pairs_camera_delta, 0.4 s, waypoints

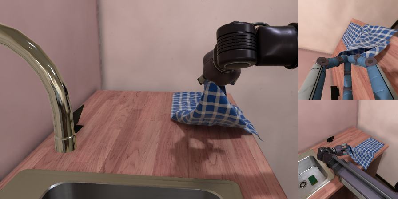R 175 -64 768, 6 13 99, -2 99 -13, 3, tips 0 -11 144, 8 3 143, -8 3 144. Camera 369, -1 -95 -30

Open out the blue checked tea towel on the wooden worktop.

position x=-3 y=+10 z=-30 rotation rx=-0.2 ry=+0.2 rz=+0.0 grip=-3 thumb thumb_x=+0 thumb_y=+2 thumb_z=-1 index index_x=-4 index_y=-1 index_z=-2 middle middle_x=+5 middle_y=-2 middle_z=-2
